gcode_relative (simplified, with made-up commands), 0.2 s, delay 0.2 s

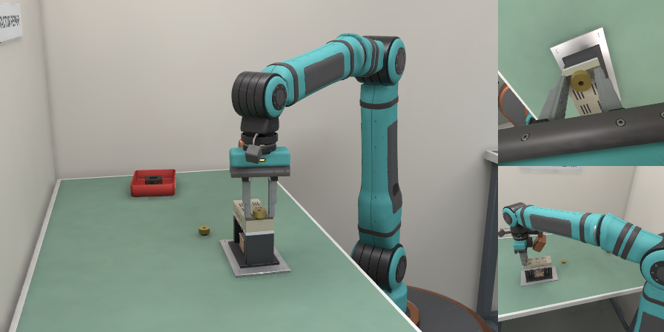R 482 458 981, 0 0 -100, 100 -5 0, 35. Camera 650 1530 1359, -13 -96 -26, -99 14 0

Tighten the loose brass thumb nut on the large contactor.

G91 G1 X0.3 Y0.2 Z0.6 A0.0 B0.1 C23.6 S35.3
